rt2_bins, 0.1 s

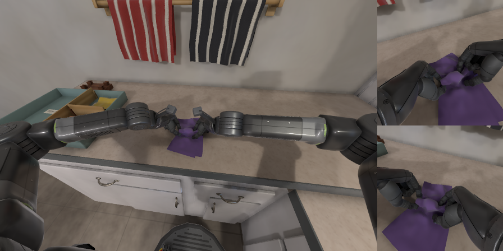R 473 40 14, -2 49 -87, 100 4 0, 16, tips 17 25 124, 16 69 125, 7 44 74, -10 41 66, -21 39 59. L 471 112 13, 1 -44 -90, -100 -3 0, 1, tips 17 -35 123, 16 -58 124, 7 -44 68, -10 -41 61, -21 -40 55. Base. Head 8 42. Camera 89 12 431, 71 10 -69, 14 -99 0

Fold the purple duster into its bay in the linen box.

0 128 128 128 128 128 128 255 128 131 127 128 125 127 128 128 128 128 128 128 128 128 128 128 128 128 128 128 128 218 128 129 128 128 127 128 128 129 129 128 128 128 128 128 128 128 128 128 128 128
